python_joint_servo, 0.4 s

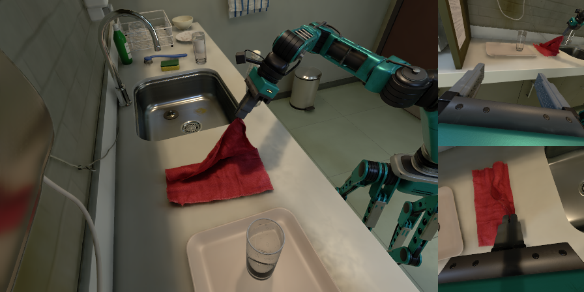R joints 75 130 -60 114 -99 81 49, 209 -648 191, 26 -49 -83, -88 -47 0, 2. L joints 24 46 -11 120 109 -53 138, 431 115 179, 30 -95 -11, -95 -30 -5, 94. Torso joints 227. Camera 748 -523 592, -68 -25 -69, -30 95 -5
right.servo_j([1.304, 2.263, -1.039, 1.984, -1.728, 1.407, 0.862])
right.gripper.move(0.002)
left.servo_j([0.414, 0.809, -0.196, 2.101, 1.906, -0.928, 2.412])
left.gripper.move(0.094)
torso.move(0.227)

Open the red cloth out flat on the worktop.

right.servo_j([1.333, 2.360, -1.193, 2.037, -1.843, 1.393, 1.089])
right.gripper.move(0.004)
left.servo_j([0.416, 0.809, -0.197, 2.102, 1.906, -0.928, 2.413])
